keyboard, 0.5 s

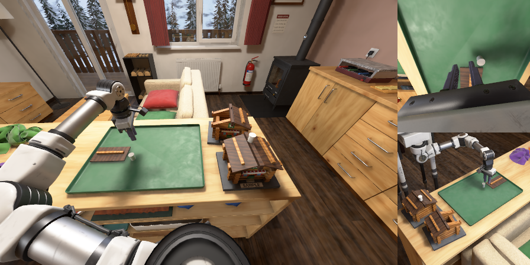R -300 418 445, -1 100 5, 26 5 -96, 25. Base. Camera 529, 0 67 74, 100 0 0

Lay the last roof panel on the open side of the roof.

> a107 f31 s24 k3 e11
